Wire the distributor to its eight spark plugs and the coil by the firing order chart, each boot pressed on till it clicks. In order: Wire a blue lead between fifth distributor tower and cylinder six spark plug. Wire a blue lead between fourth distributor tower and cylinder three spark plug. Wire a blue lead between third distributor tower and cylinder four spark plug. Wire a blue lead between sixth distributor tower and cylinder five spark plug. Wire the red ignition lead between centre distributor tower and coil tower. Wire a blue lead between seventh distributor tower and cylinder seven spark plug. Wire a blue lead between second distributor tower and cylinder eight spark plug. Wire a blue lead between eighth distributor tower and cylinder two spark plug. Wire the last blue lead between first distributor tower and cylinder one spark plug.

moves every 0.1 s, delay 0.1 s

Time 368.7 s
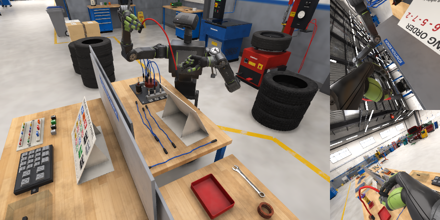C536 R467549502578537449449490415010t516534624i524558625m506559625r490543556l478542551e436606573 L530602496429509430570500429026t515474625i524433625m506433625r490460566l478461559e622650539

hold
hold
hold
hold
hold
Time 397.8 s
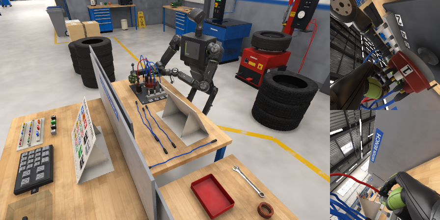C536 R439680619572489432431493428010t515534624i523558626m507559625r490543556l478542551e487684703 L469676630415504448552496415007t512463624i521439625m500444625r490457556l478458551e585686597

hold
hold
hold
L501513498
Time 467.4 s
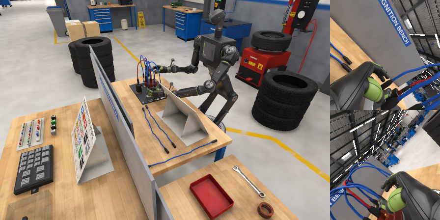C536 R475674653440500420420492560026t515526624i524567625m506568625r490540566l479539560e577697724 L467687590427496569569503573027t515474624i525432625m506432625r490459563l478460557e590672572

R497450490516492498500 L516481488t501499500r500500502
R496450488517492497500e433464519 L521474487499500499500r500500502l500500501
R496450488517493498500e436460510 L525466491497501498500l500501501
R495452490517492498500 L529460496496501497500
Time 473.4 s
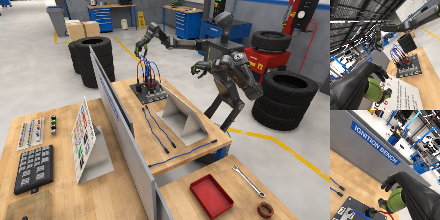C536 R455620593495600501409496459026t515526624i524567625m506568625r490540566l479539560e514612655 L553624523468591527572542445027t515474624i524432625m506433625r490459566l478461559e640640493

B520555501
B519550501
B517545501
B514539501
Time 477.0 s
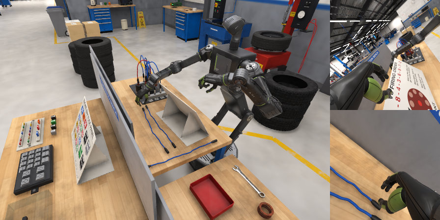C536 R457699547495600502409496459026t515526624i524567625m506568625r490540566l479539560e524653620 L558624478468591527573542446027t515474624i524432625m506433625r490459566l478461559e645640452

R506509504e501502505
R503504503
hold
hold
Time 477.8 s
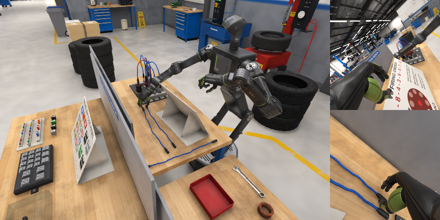C536 R459706549496600502409497458026t515526624i524567625m506568625r490540566l479539560e525656623 L558624478468591527573542446027t515474624i524432625m506433625r490459566l478461559e645640452

R502506507
R502504505
hold
hold
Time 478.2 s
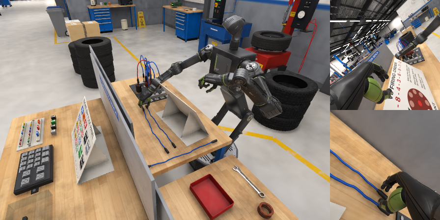C536 R460709552496600502409497458026t515526624i524567625m506568625r490540566l479539560e526657625 L558624478468591527573542446027t515474624i524432625m506433625r490459566l478461559e645640452

hold
hold
hold
R500499500
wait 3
R496499500499501498500
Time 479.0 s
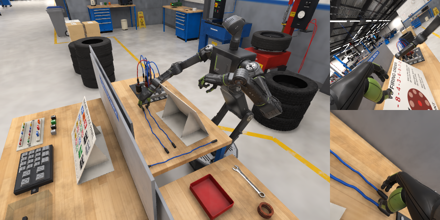C536 R460709551496600502409497458026t515526624i524567625m506568625r490540566l479539560e526657625 L558624478468591527573542446027t515474624i524432625m506433625r490459566l478461559e645640452

R492500498499501496500
R492503497499500496500
R494506498499500498500
R497508500
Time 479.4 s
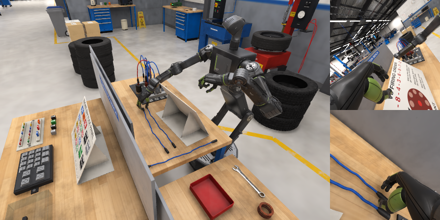C536 R457710550500600501409501459026t515526624i524567625m506568625r490540566l479539560e526656621 L558624478468591527573542446027t515474624i524432625m506433625r490459566l478461559e645640452

R499510501
R500509501
R499507501
R499504500
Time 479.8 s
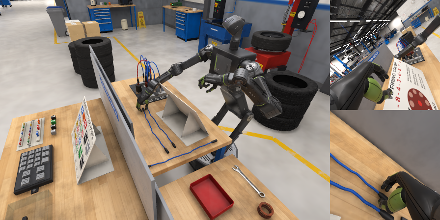C536 R456714550501600500409501459026t515526624i524567625m506568625r490540566l479539560e526657619 L558624478468591527573542446027t515474624i524432625m506433625r490459566l478461559e645640452

R500503501
hold
hold
Rt500500501
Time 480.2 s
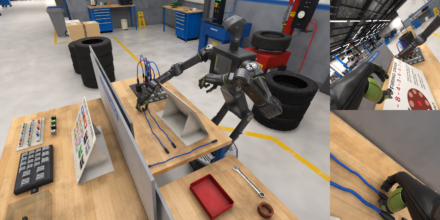C536 R456715550500600500409501459027t515526624i524567625m506568625r490540566l479539560e526657618 L558624478468591527573542446027t515474624i524432625m506433625r490459566l478461559e645640452

hold
R501502501t500504500i500495500m500495500
Rt500506500
Ri500495500m500495500
Rt501507500i500495500m500495500
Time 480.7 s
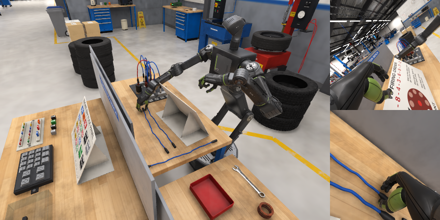C536 R456715549501600500409501459022t514526625i524563625m506564625r490540566l479539560e526657618 L558624478468591527573542446027t515474624i524432625m506433625r490459566l478461559e645640452

Rt501508499i500495500m501495500
Rt501508499i500494500m501495500
Rt500508499i500494500m500495500
Rt500503499i499499499m500499499
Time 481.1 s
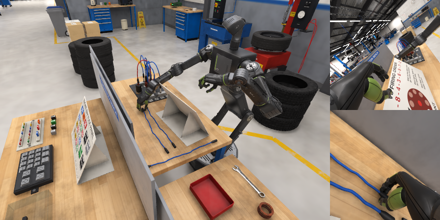C536 R456715549501600500409501459013t515530625i524558626m507559626r490540566l479539560e526657618 L558624478468591527573542446027t515474624i524432625m506433625r490459566l478461559e645640452

Rt501511497i498497498m499497498r500500499l500500499
Rt502518494i498494497m499494496r500500497l500500497
Rt503523492i498491497m499491496
Rr500500497l501500497
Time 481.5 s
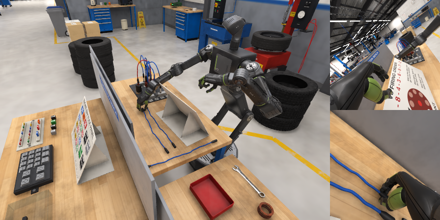C536 R456715549501600500409501459011t515531625i523557625m506558625r490540565l479539559e526657618 L558624478468591527573542446027t515474624i524432625m506433625r490459566l478461559e645640452

Rr500500497l501501497
Ri499490496
Rr500500497l500500498
Rl500500498
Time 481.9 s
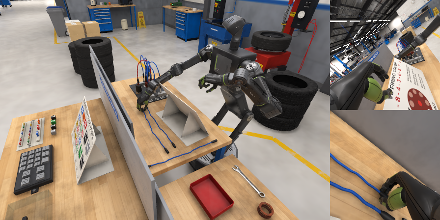C536 R456715549501600500409501459010t515533624i523557625m506557625r491540561l479540555e526657618 L558624478468591527573542446027t515474624i524432625m506433625r490459566l478461559e645640452

R501500502r499501497l500500498
R501498502
R501495502l500501498
R501492502
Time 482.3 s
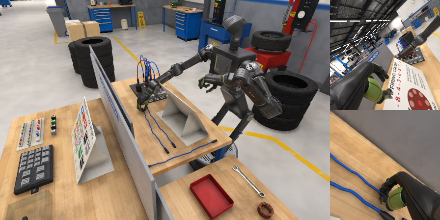C536 R456715549501600500409501459009t515533624i524556625m506558625r490541558l479540553e526657618 L558624478468591527573542446027t515474624i524432625m506433625r490459566l478461559e645640452

Rr500501499l500501499
R500496501
hold
Rr500501499
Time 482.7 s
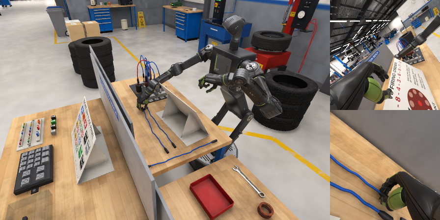C536 R456713550501600500409501459009t515533624i524556625m506558625r490542557l478541551e526657619 L558624478468591527573542446027t515474624i524432625m506433625r490459566l478461559e645640452

hold
R501500501
R501503501
R501505502
R501504502
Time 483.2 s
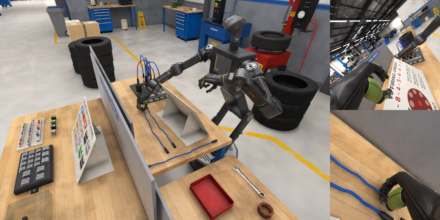C536 R456714549501600500409501459009t515533624i524556625m506558625r490543556l478541551e526657618 L558624478468591527573542446027t515474624i524432625m506433625r490459566l478461559e645640452

R501502501
hold
hold
hold
R501500501500500499500t502519494i498492497m500492496r500500501
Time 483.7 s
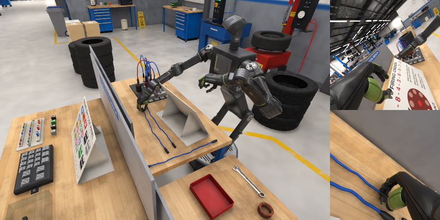C536 R456715550500600500409501459009t515533624i524556625m506558625r490543556l478541551e526657618 L558624478468591527573542446027t515474624i524432625m506433625r490459566l478461559e645640452

Rt501511497i499498499m500497498r500499502l500499501
R501500502t500502500i500504500m500503500r500498506l501498506
R500500503t500498500i500506500m500505500l501498507
R500500504i499505500m500504500
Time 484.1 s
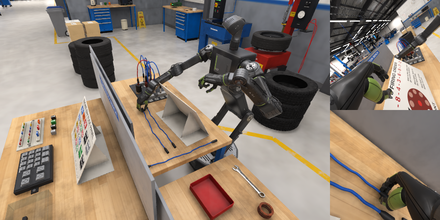C536 R456715550501600500409501459012t515533624i524560625m506561625r490541560l479539555e526657618 L558624478468591527573542446027t515474624i524432625m506433625r490459566l478461559e645640452

R500500504t500497500r500500502l500500503
R500501503i500501500r500500502
Rr500500502
Ri500499500r500500502
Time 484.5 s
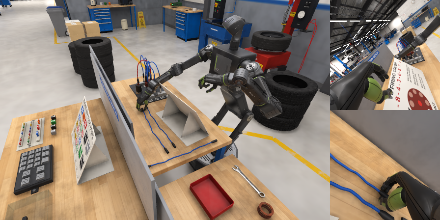C536 R456715550501600500409501459017t516532624i524563625m506563625r490541564l479539559e526657618 L558624478468591527573542446027t515474624i524432625m506433625r490459566l478461559e645640452

Rm500499500r500500502
Rt499497501
Rt498497501
Rt499502500i500495500m500495500
Rt499504500
Rt499504500i500495500m500495500
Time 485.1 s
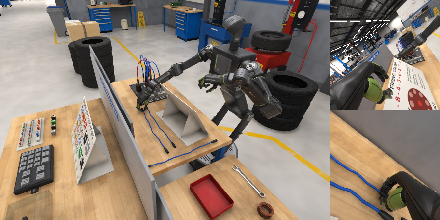C536 R456715550501600500409501459015t516532624i524561625m506561625r490540566l479539559e526657618 L558624478468591527573542446027t515474624i524432625m506433625r490459566l478461559e645640452

Rt499503499i500498499m500499499
Rt500510497i499495498m500496498r500500498l500500499
Rt501517494i498492497m500493496r500500497l501500497
Rt501520493i498491497m499492496r500500497
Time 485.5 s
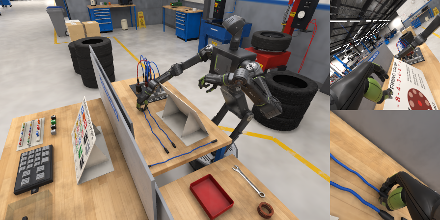C536 R456715550502600500409502459011t516532624i524558625m506559625r490540565l479539559e526657618 L558624478468591527573542446027t515474624i524432625m506433625r490459566l478461559e645640452

Rm499491496r500500497l501501497
Ri499491497r500500497
Rr500500497l500500498
Rr500500497l500500498
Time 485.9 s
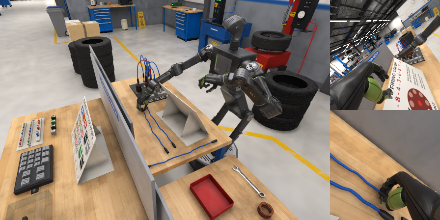C536 R456715550502600500409502459010t516533624i523558625m506558625r490540561l479540555e526657618 L558624478468591527573542446027t515474624i524432625m506433625r490459566l478461559e645640452

hold
R500499502r500501497l500501498 L500499502499501502500
R500497502 L499499503497502504500
R500494502 L498499504496502505500
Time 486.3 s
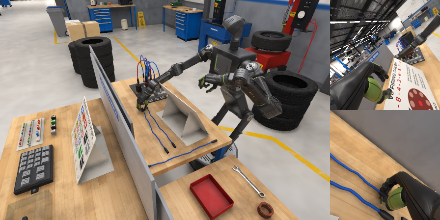C536 R456715550502600501409502459010t516533624i524558625m506558625r490541558l479540553e526657618 L558624478466590526571543444027t515474624i524432625m506433625r490459566l478461559e645640452

R501490501r499501499l500501499 L498499505496502506500
R500488500499500501500 L499499505496502507500
R499486498 L499499505495503507500
R498478494500501502500m500492497r500501499 L498498505494503507500
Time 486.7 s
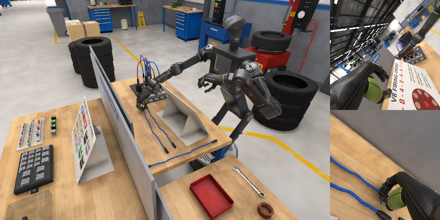C536 R455712550501600500409501459010t516533624i524558625m506558625r490542557l478541551e526656619 L557624479460589523566545440027t515474624i524432625m506433625r490459566l478461559e645642452

R498468489 L497499504494503507500
R499459486499501502500 L497500504494503508500
R501452485498501502500e492480492 L498499505494503509500
R505449484498502503500 L498499506494503509500
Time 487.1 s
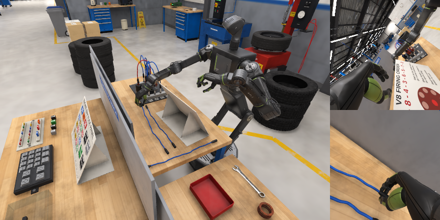C536 R454698545498600499408498460010t516533624i524558625m507559625r490542556l478542551e524652617 L555624480450585516557546432027t515474624i524432625m506433625r490459566l478461559e645644453

R508447484499502503500 L497499506494503508500
R510447483499502503500 L497499505494504508500
R511447484498503504500 L497500505494504509500
R511448484498503504500 L497500505494503509500
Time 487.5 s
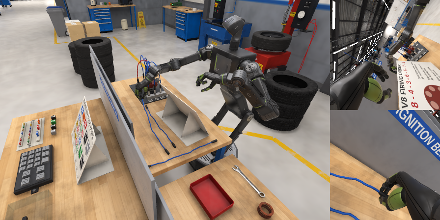C536 R457676537493600497407493463010t516533624i524558625m507559625r490542556l478542551e521644613 L553624482441580512548546425027t515474624i524432625m506433625r490459566l478461559e645646454

R510448484499502503500 L497499505494503509500
R508448483499502503500e499471481 L497499505494504508500
R507447482498502504500e500469479 L497499505494504508500
R506447482498503504500e503468478 L497500505494503509500
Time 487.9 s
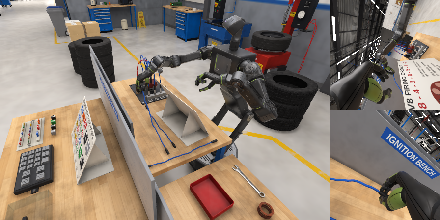C536 R460653529487599496406487467010t516533624i524558625m507559625r490543556l478542551e520634607 L551623483431572508537545419027t515474624i524432625m506433625r490459566l478461559e644649455

R506448482498503503500 L497500505494503509500
R506448482498502503500 L497500505493503508500
R507448482498502504500 L497500505493503508500
R507448485498503504500 L497499505494504509500
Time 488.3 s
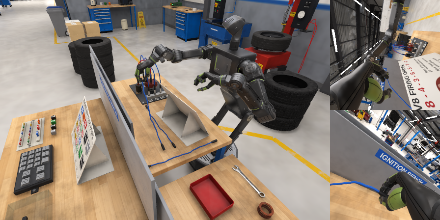C536 R462631520482598493406481471010t515533624i524558625m507559625r490543556l478542551e522620597 L549624484423564505528541413027t515474624i524432625m506433625r490459566l478461559e644653456

R508450489496502503500 L497499505494504509500
R509457496494502502500t503519493m499491496 L497500505494503508500
R510465503493501500500 L497500506494503508500
R510470508492501499500 L496500506494503509500
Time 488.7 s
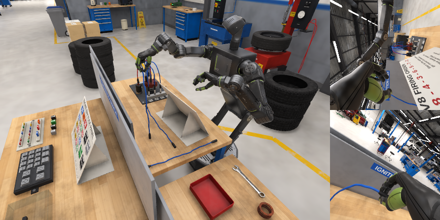C536 R465612515478597488406476476010t516534624i524558625m506559625r490543556l478542551e527607589 L547624485416554504518536408027t515474624i524432625m506433625r490459566l478461559e642656458

R511471512490501499500 L496500506493504509500
R513472514489500499500 L497500505493504508500
R514473516488500498500e492498518 L497500504494503508500
R515474518488500497500 L497500504494503509500
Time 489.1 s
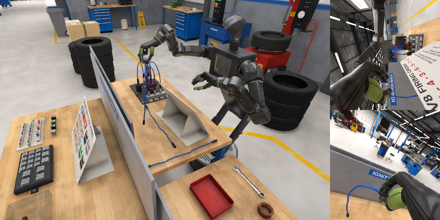C536 R470600519480595474405475480010t516534624i524558625m506559625r490543556l478542551e525605594 L545624487410543504509528405027t515474624i524432625m506433625r490459566l478461559e640660460

R515474520487500497500 L497500505494503509500
R515475521487500497500 L496499505494503508500
R515476521487500497500 L496500504494504508500
R515476521487500497500 L496500504494504509500
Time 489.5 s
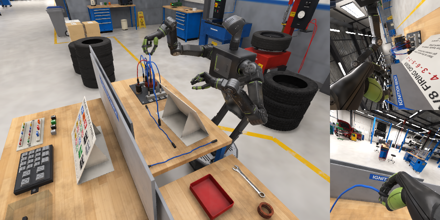C536 R476589526483589457404475486010t516534624i524558625m506559625r490543556l478542551e522606603 L543623489405532505501520402027t515474624i524432625m506433625r490459566l478461559e639663462

R516476521487500497500 L496500504494503509500
R516475521487500497500 L495500505494503508500
R516475521487500497500i498490496r500501500 L494500505494503507500
R516476520487500497500 L493500505495503506500
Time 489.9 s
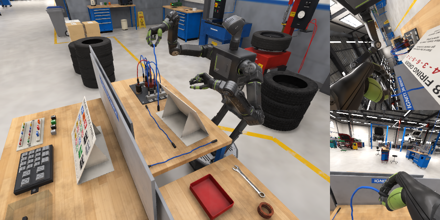C536 R482578534486579441403477491010t516534624i524558625m506559625r490543556l478542551e520607609 L540624490402520508494511401027t515474624i524432625m506433625r490459566l478461559e636667465

R515476520487500497500 L492501504495502506500
R515477520487500497500 L491501504496502506500
R515477520487500497500 L490500504497502505500
R515477519487500497500e499498508 L489500504497501503500
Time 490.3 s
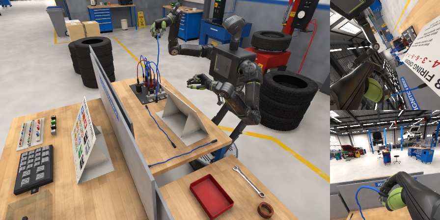C536 R489568541489567426402479496010t516534624i524558625m506558625r490543556l478542551e519608613 L536624491401512511490504401027t515474624i524432625m506433625r490459566l478461559e632668467

R515478518488500497500e499499509 L489500504498501502500
R513481516489500498500 L490500503498501502500
R511483514491500498500 L491500503
R509487511493499498500 L491500502499500501500
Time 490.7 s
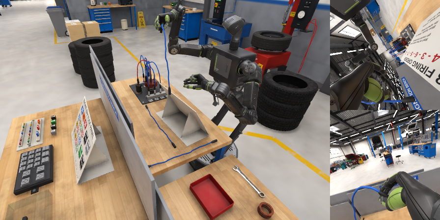C536 R494559547491554416402482500010t516534624i524558625m506558625r490543556l478542551e518608616 L532624492401510512488501401027t515474624i524432625m506433625r490459566l478461559e628669468

R508488509494499499500 L492500502500500501500
R506491507495500499500 L494500502
R505493506496500499500 L496499502
R504495504
